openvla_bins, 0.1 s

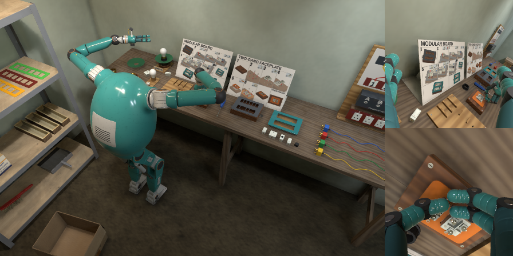R 62 -206 1967, 6 67 74, -97 21 -11, 0, tips 0 -9 130, 12 6 130, -12 8 131. L -317 -643 1974, 98 -7 16, 18 43 -88, 126, tips 0 75 145, 12 -74 147, -12 -74 147. Base. Camera 2171, 0 -68 -73

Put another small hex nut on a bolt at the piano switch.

129 129 129 128 128 128 0 128 128 128 128 128 128 128 128 128 128 128 128 128 128 128 255 128 128 128 128 128 128 128 128 128 128 128 128
